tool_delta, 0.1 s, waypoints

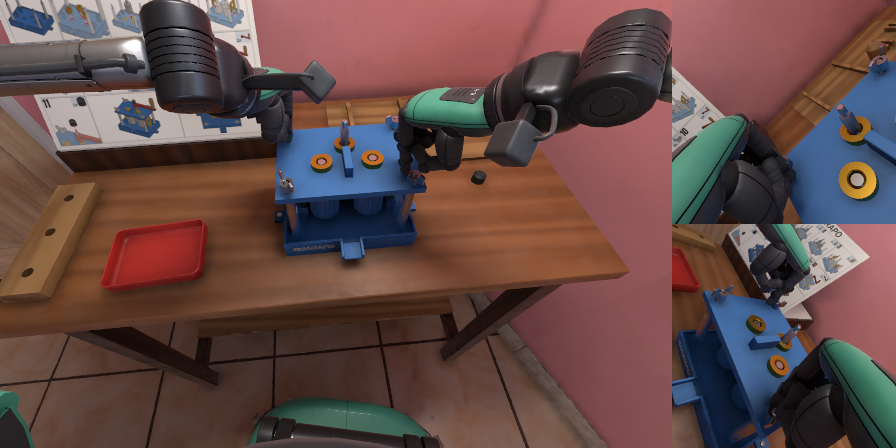R 95 289 304, -14 98 11, -71 -18 69, 0, tips 21 44 80, 18 48 125, 6 43 75, -10 40 66, -22 39 59. L -82 289 372, 4 99 16, -17 17 -97, 0, tips 21 -44 80, 17 -49 125, 6 -43 75, -10 -40 66, -22 -39 60. Base. Head 6 46. Camera 1266, -1 81 58, 100 2 0

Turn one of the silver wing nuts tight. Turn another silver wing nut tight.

R505505481501500501500t500500500i498505501m500500500r500500500l500500500 L504490478499500499500t500500500i498493501m500499501r500500500l500500500 B500500500 E502499
